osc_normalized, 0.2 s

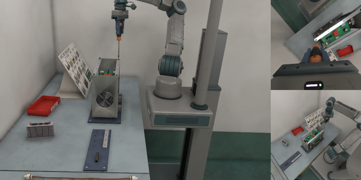R 338 -184 413, 0 0 -100, 50 87 0, 33. Base. Camera 320 1250 639, -6 -92 -38, -100 4 6

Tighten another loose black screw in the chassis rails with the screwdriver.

[0.000, 0.000, 0.000, 0.000, 0.000, 0.000, 0.59, 0.000, 0.000, 0.000]
